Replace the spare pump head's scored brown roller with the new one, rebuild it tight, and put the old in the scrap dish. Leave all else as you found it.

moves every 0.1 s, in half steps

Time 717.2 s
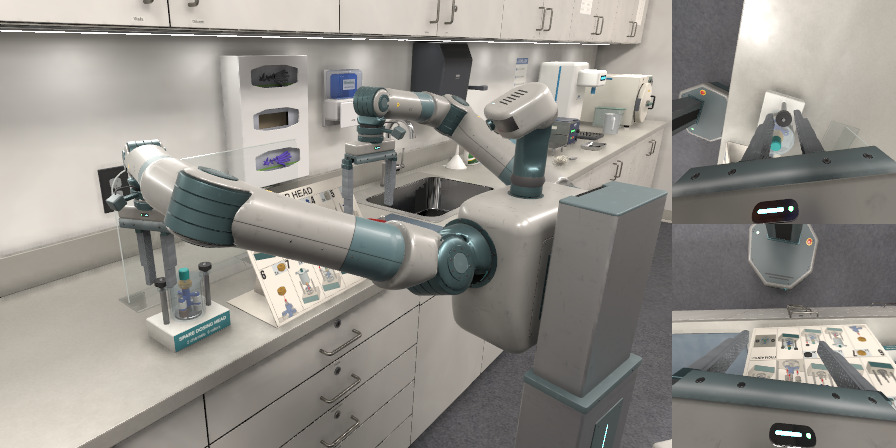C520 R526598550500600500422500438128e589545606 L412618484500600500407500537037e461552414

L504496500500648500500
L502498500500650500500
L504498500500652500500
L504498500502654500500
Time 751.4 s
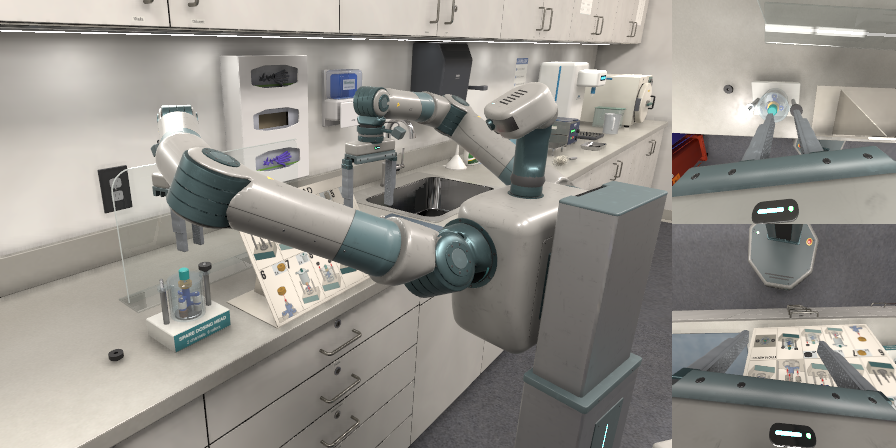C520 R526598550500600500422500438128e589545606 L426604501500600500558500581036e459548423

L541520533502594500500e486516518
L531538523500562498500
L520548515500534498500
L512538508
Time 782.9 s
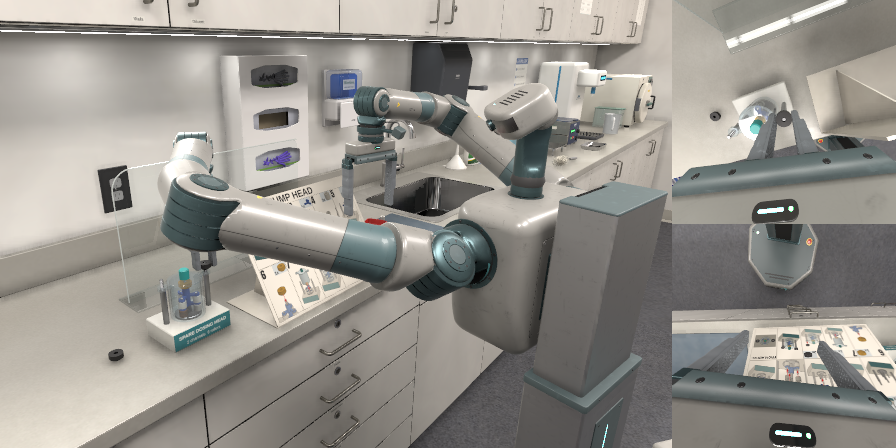C520 R526598550500600500422500438128e589545605 L430618505500600500578500562028e455558424

L502498500500472500500
L502496500500426500490
L502496500500384500500
L502496500500360500500e504484506
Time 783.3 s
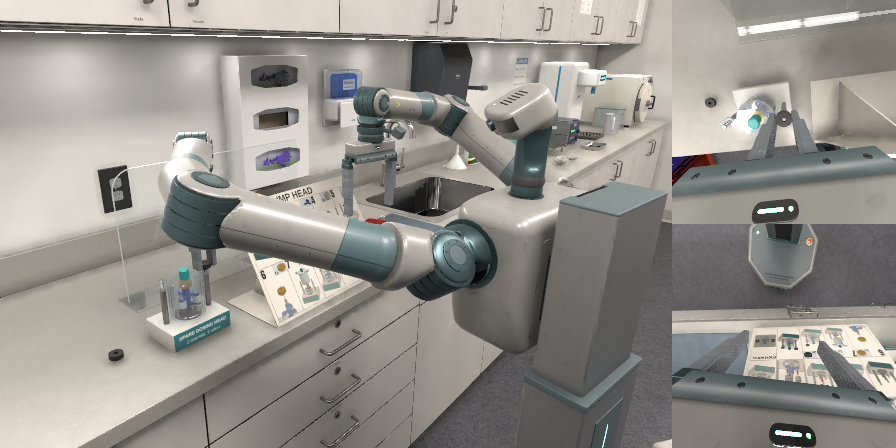C520 R526598550500600500422500438128e589545605 L430618505500600500558500582027e455556424

L502496500500350500500
L502496500498348502500
L502496500498346500500e504482508
L502496498498346500500
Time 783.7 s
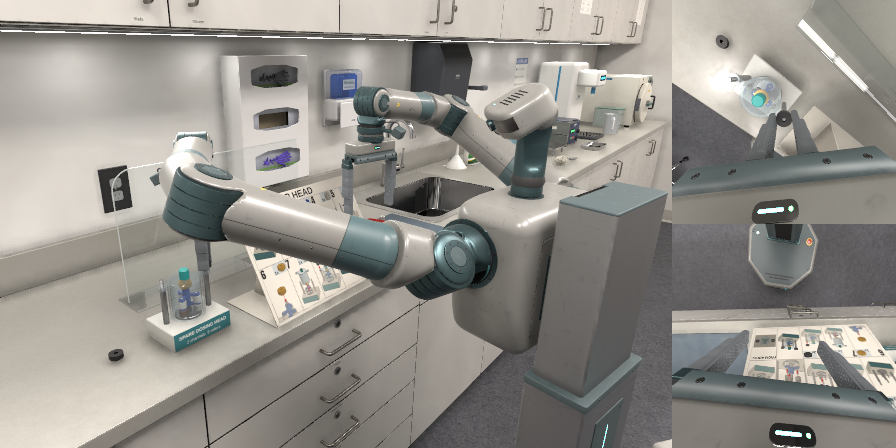C520 R526598550500600500422500438128e589545605 L430618505500600500480500598027e456554424

L502496498498346500500
L502494498498346500500
L502494498498346500500
L502494498498346500500e508476512
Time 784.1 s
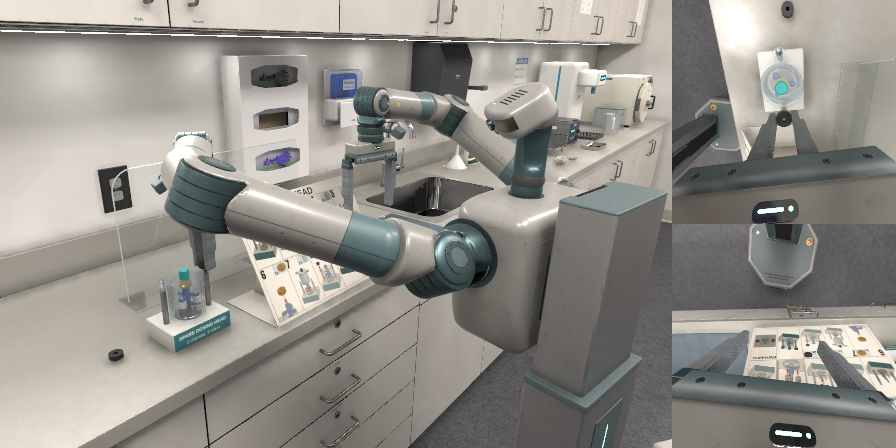C520 R526598550500600500422500438128e589545606 L430618505500600500414500551027e458550424

L502494498498346500500
L502494500498346500500
L502494500498346500500
L502494500498346500500
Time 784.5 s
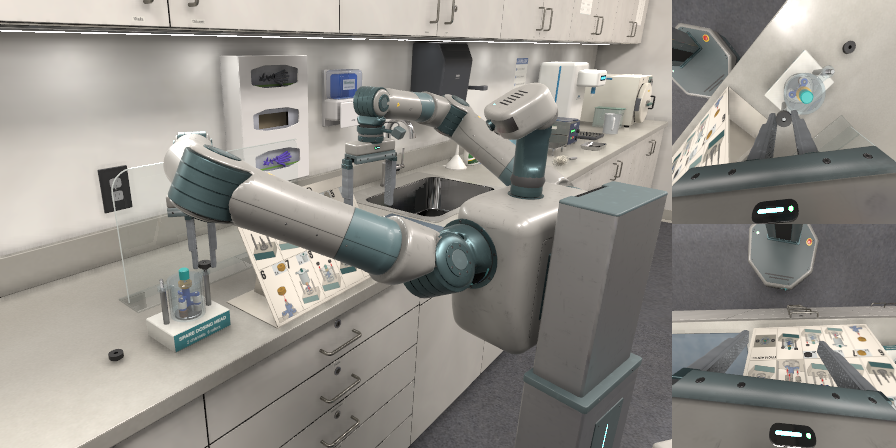C520 R526598550500600500422500438128e589545605 L430618505500600500402500481027e459546425

L502494500500346500500
L502492498500346500500e514468514
L502492498500346500500
L502492498500346500500
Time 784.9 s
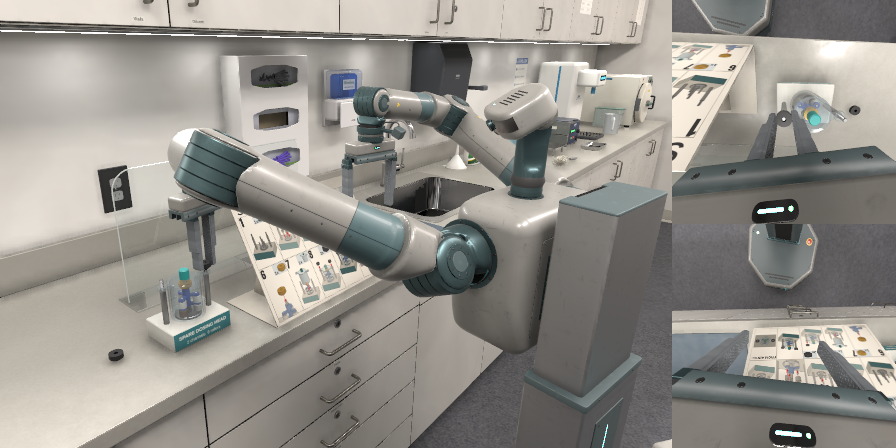C520 R526598550500600500422500438128e589545605 L430617505500600500448500414027e462541426

L504494500500346500500
L504496500500346500500
L504496500500346500500
L504496500500346500500
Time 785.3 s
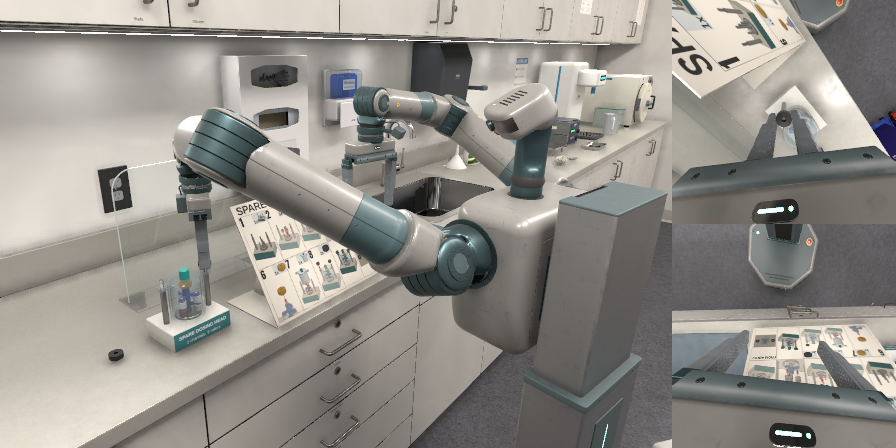C520 R526598550500600500422500438128e589545605 L430617505501600500538500408027e466534429

L502496500500346500500
L502496500500348502500
L502496500500376502500
L502496498500420502500
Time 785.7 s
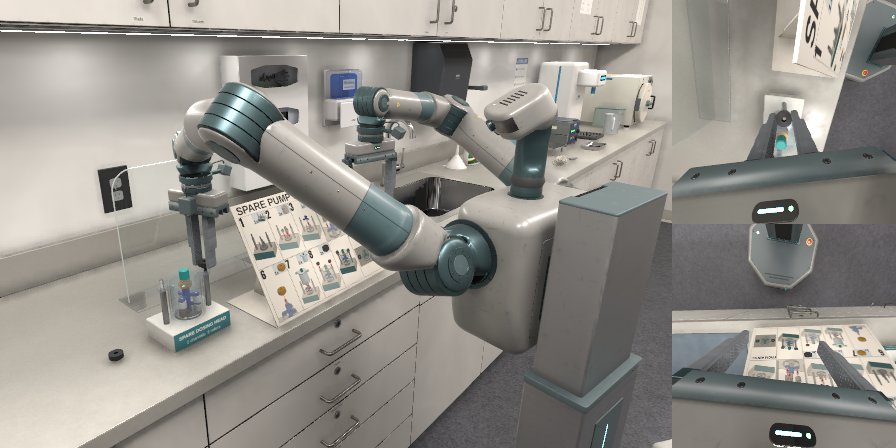C520 R526598550500600500422500438128e589545605 L430617505500600500593500464027e471526433

hold
hold
hold
hold
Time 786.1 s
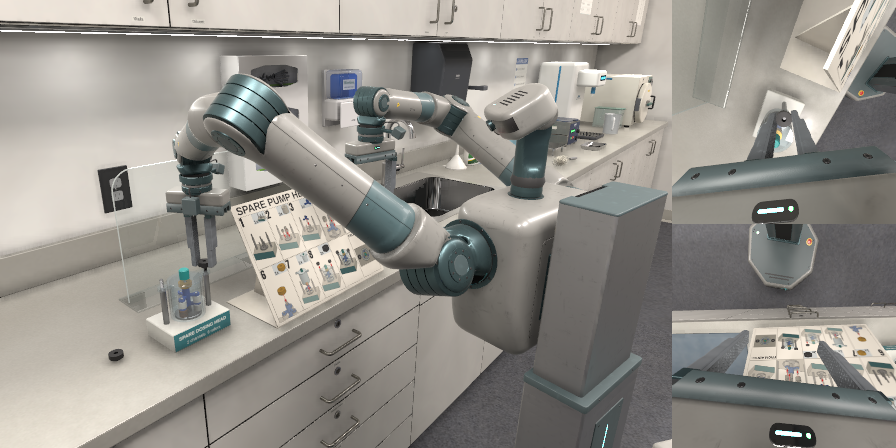C520 R526598550500600500422500438128e589545605 L430617505500600501598500480027e472524434

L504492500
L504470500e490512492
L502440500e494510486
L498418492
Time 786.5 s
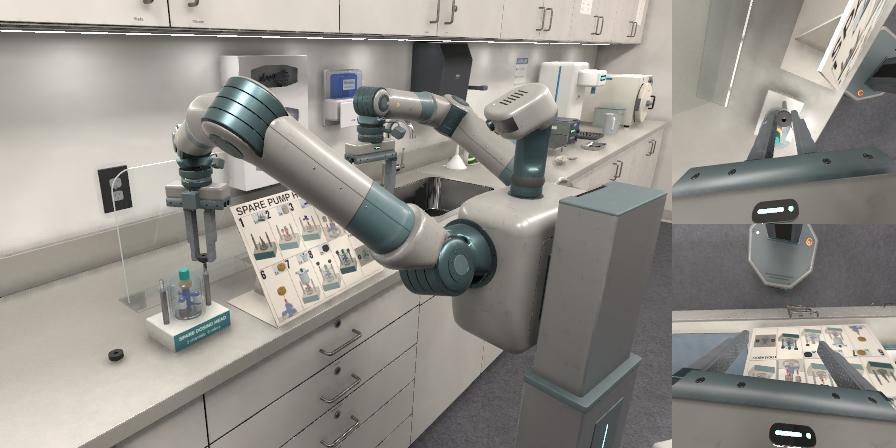C520 R526598550500600500422500438128e589545605 L430613505500600501598500480027e472525433

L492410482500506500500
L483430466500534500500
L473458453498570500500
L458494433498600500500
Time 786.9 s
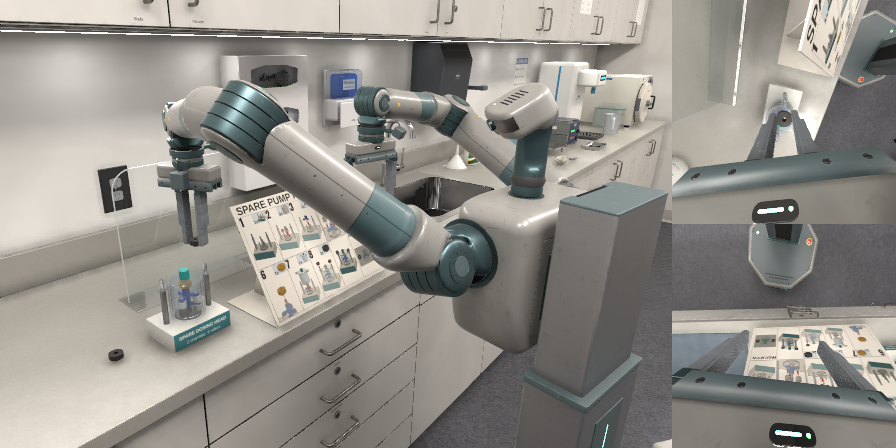C520 R527598550500600500422500438128e589545605 L428602501500600501594501466027e472526428

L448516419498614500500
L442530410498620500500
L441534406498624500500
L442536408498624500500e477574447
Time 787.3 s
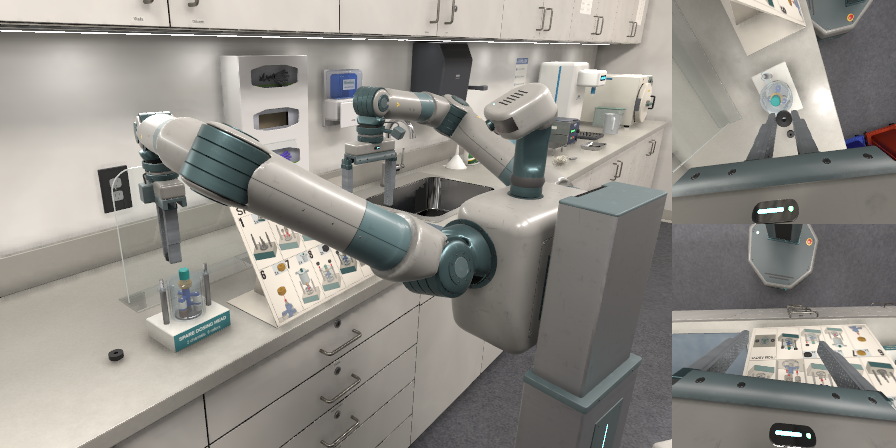C520 R526598550500600500422500438128e589545605 L417606486500600501549500413028e467538417

L442536408498622502500e481568452
L442536410498622502500e483568456
L442538408498622502500
L442540410498624502500
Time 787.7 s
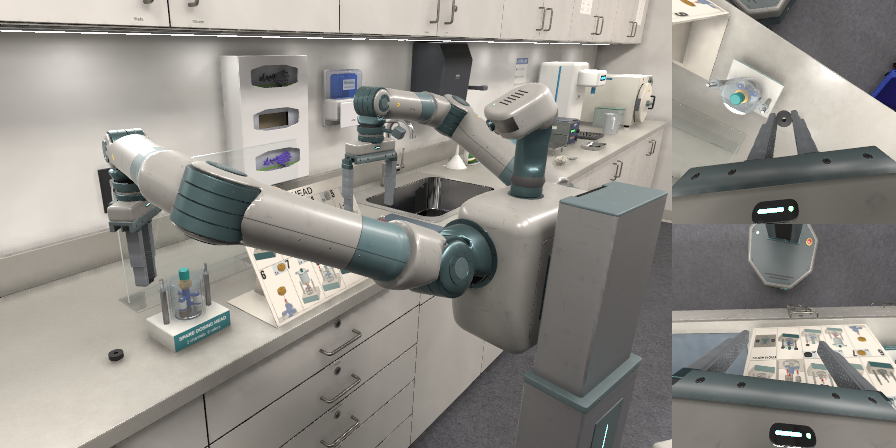C520 R526598550500600500422500438128e589545606 L408612472500600500485500401027e464549409

L446546413498622502500
L456560429498600502500
L467578445498570502500
L481598466498540500500
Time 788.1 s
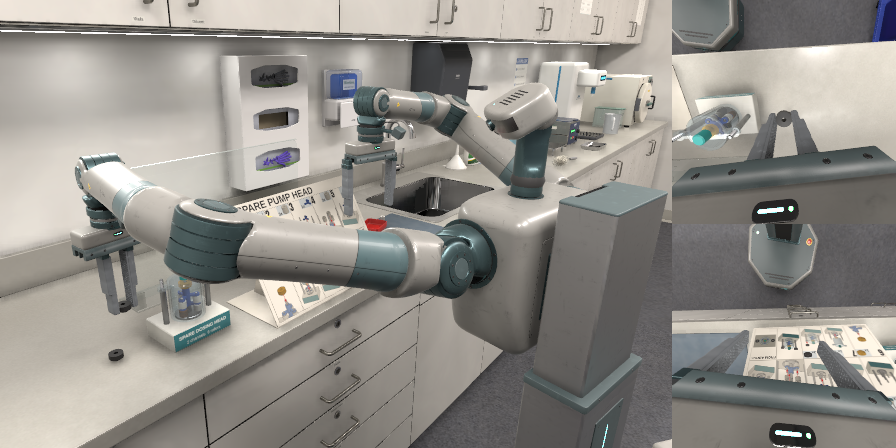C520 R526598550500600500422500438128e589545606 L400623461500600500438500422027e463561403

L492610482
L498616492
L502614496
L504602498
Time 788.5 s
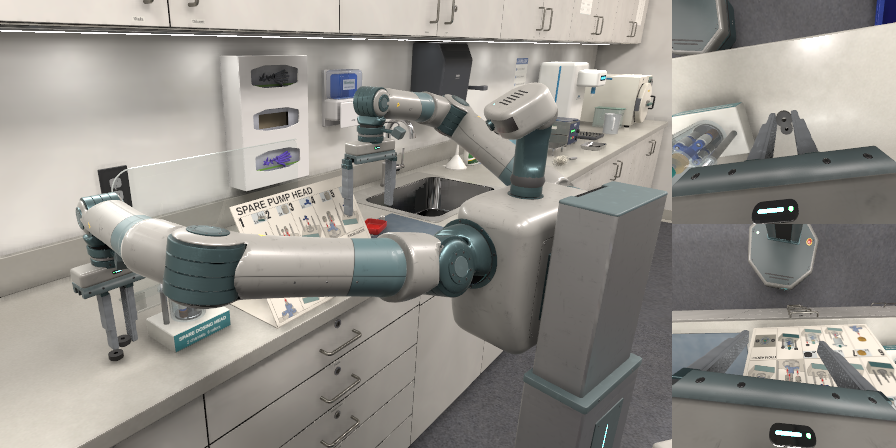C520 R526598550500600500422500438128e589545606 L399641460500600499433500425027e461570401

L504584498502500502500
L504562500
L504542500
L504524500
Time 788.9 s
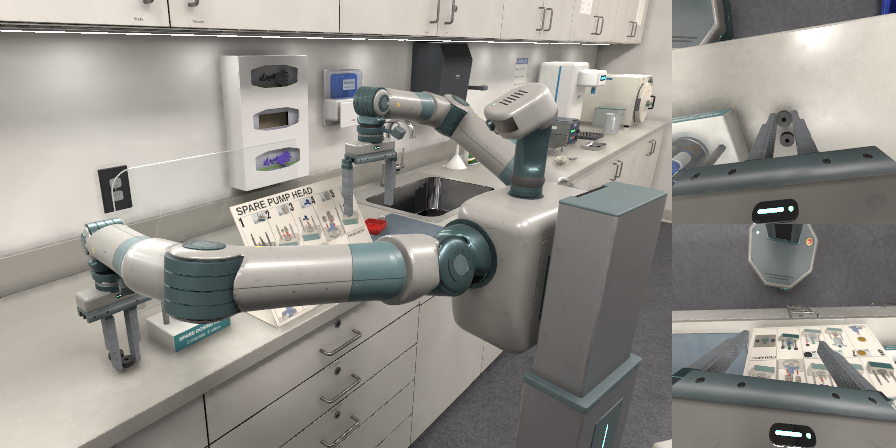C520 R526598550500600500422500438128e589545606 L399651460500600500433500425027e460575400

hold
hold
hold
hold
L504496500500500500512
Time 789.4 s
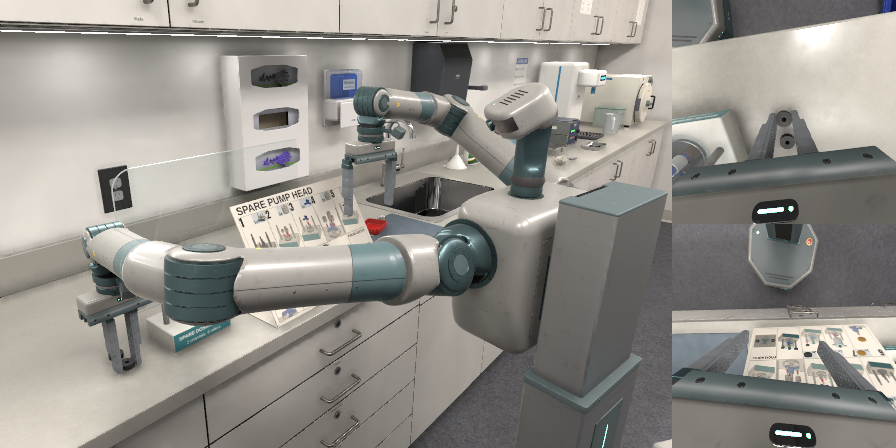C520 R526598550500600500422500438128e589545606 L399652460500600500433500425027e460575400

hold
hold
hold
L504482498
L504454498
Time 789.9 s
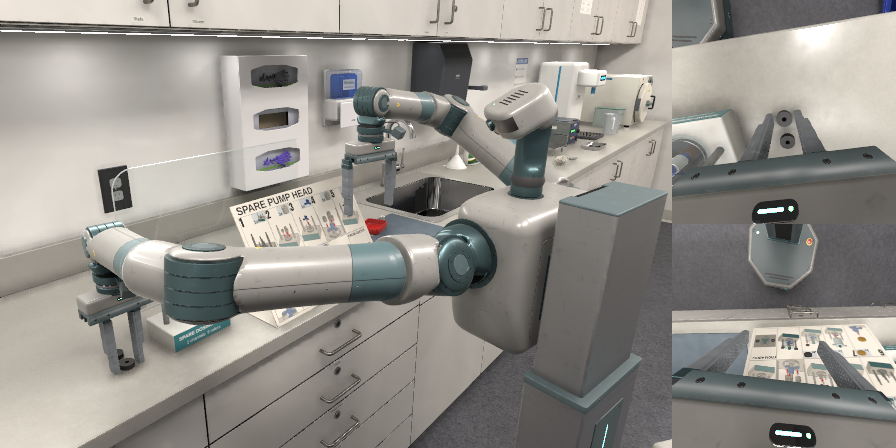C520 R526598550500600500422500438128e589545606 L399652460500600500433500425039e460575400

L502422498
L504394500
L504380502
L508374504
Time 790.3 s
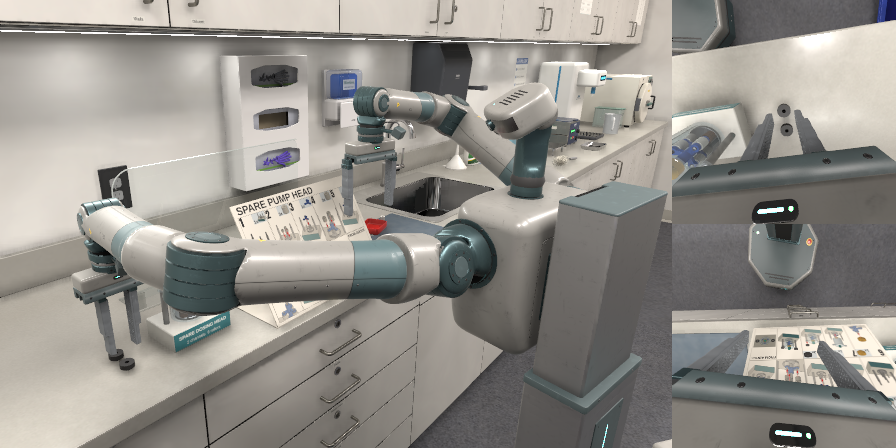C520 R526598550500600500422500438128e589545606 L399639460500600500433500425039e461570400

L514376516500500500495
L529382537
L546390567
L565402596
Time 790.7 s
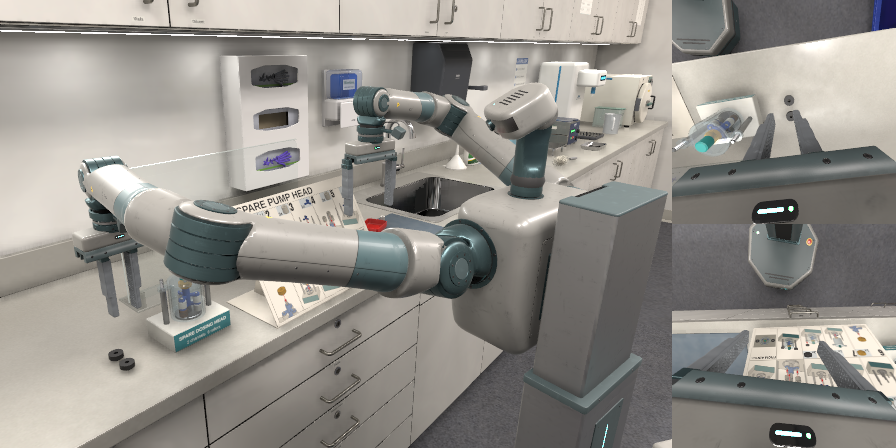C520 R526598550500600500422500438128e589545606 L402620464500600501434500425034e463560404

L577410616498498500500
L583414626
L583430624
L577462612
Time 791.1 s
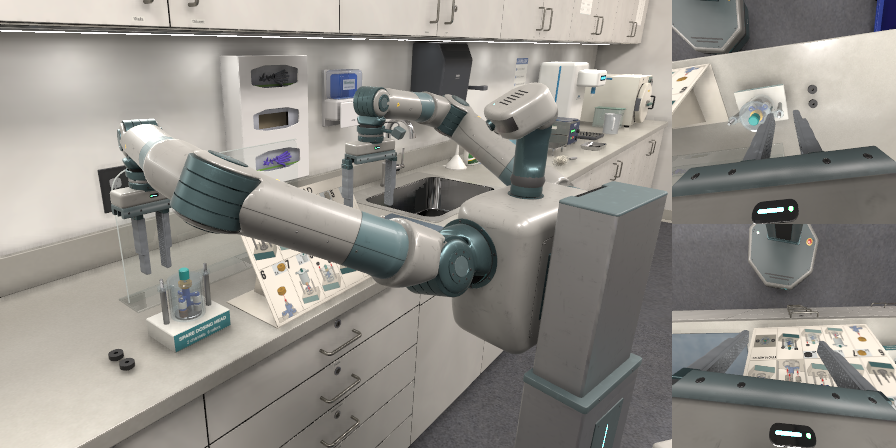C520 R526598550500600500422500438128e589545606 L414607483499600499434499425034e464545414

L560500588
L539534555
L521544527
L510534510
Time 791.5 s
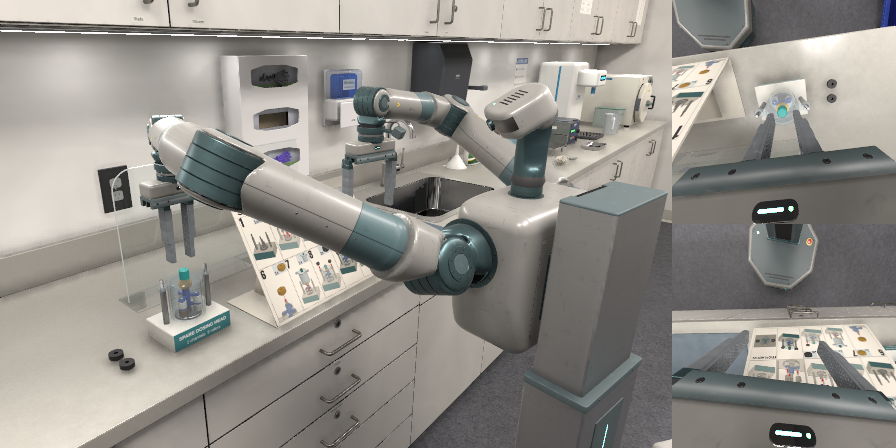C520 R526598550500600500422500438128e589545605 L421609494499600499434499425034e464541421

L504516502
hold
hold
hold
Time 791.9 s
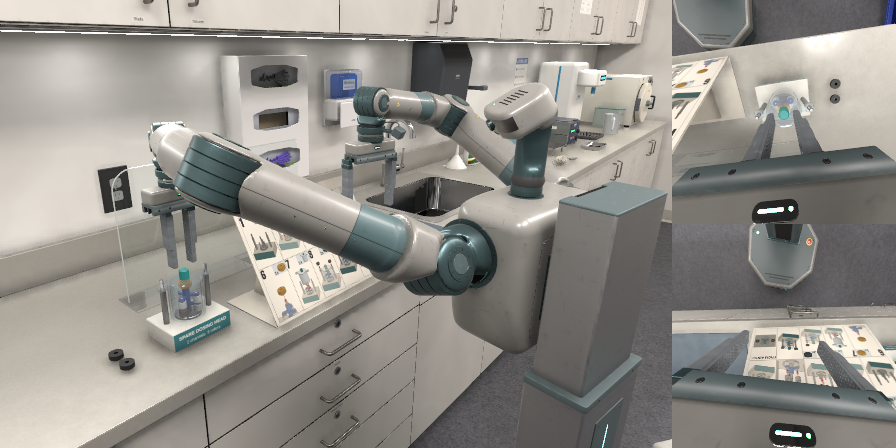C520 R526598550500600500422500438128e589545606 L421611495500600500434499425034e463542420

hold
L504514498
L504526498502498498500
L504536498
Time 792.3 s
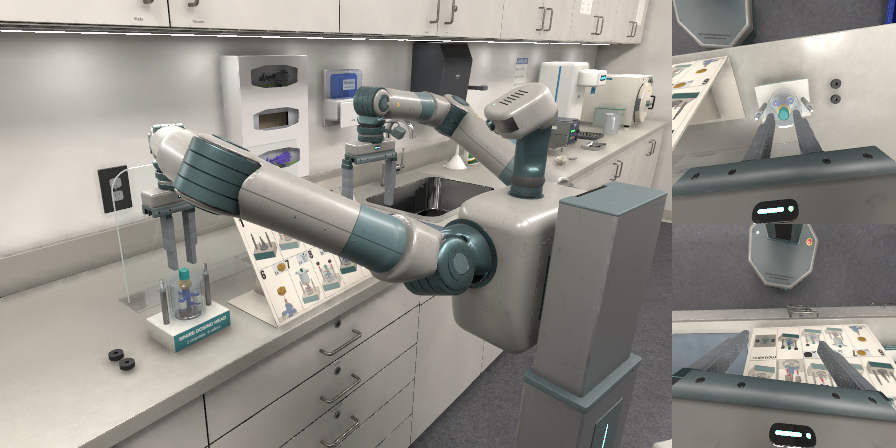C520 R526598550500600500422500438128e589545606 L421612495500600500434500425034e463543420

L504534500
L504526500
L504518500
L504508500
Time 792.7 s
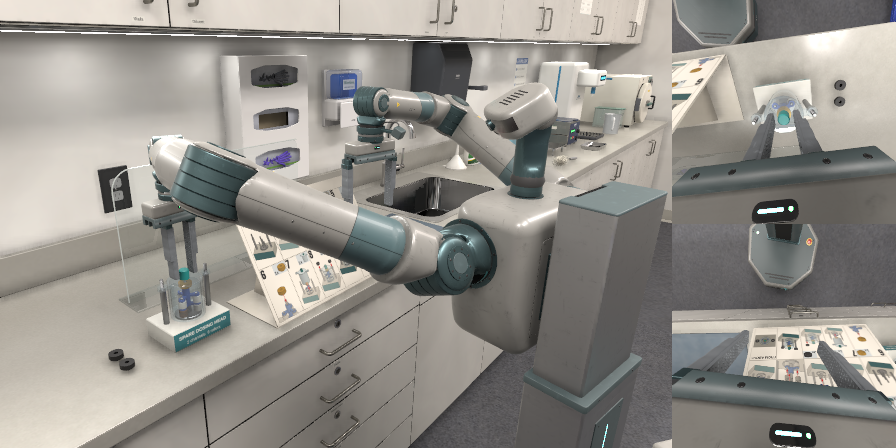C520 R526598550500600500422500438128e589545606 L421618494501600500435501424034e462545420

L504502500500500500479
hold
hold
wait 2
L504498500500500502490
